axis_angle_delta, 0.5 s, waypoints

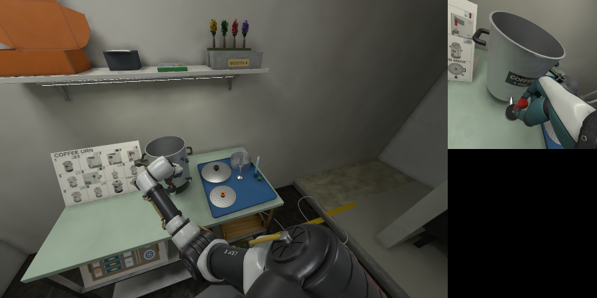R 607 -255 188, 18 12 -98, 59 -81 1, 4, tips 16 32 124, 16 59 125, 7 45 63, -10 43 56, -22 41 51. Base. Head -46 35. Camera 61 -66 747, 56 -59 -58, -72 -69 1

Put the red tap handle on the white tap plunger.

position: -0.1 0.1 -1.4; rotation: -0.99 0.12 -0.05 0.6; gripper: 0.0; thumb: 0.2 1.4 -0.4; index: 0.2 -1.4 -0.5; middle: 0.0 0.0 0.0; ring: 0.0 0.0 0.0; little: 0.1 -0.1 0.1
base: 0.0 0.0 0.0
head: 0.1 0.0
